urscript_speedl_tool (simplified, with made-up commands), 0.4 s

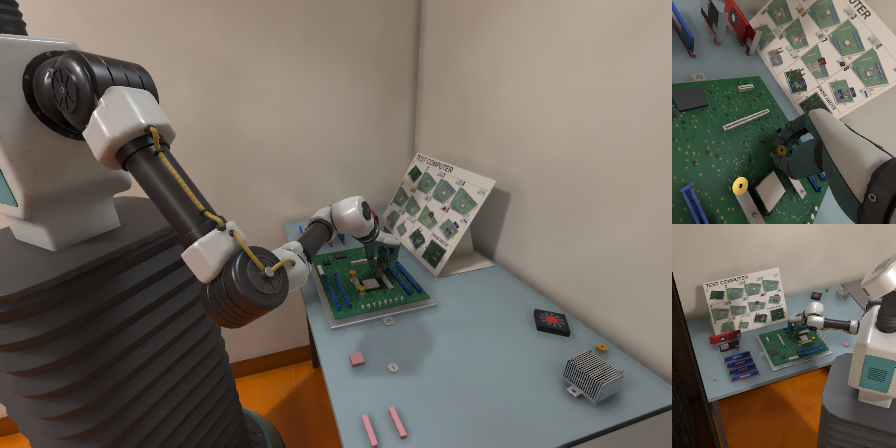R 91 454 723, 2 100 2, 72 -3 69, 8, tips 15 36 124, 24 58 125, 7 59 125, -9 41 58, -21 40 53. Base. Camera 510, -2 41 91, 100 6 0

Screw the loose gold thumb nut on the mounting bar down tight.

speedl(in_tool([0.001, 0.001, 0.000, 0.00, -0.06, 1.95]), a=5)
rq_move(255)
set_thumb([0.000, 0.000, 0.000])
set_index([0.000, 0.000, 0.000])
set_middle([0.000, 0.000, 0.000])
set_ring([-0.002, 0.002, -0.001])
set_little([-0.001, 0.002, -0.002])
set_base([0.000, 0.000, 0.000])
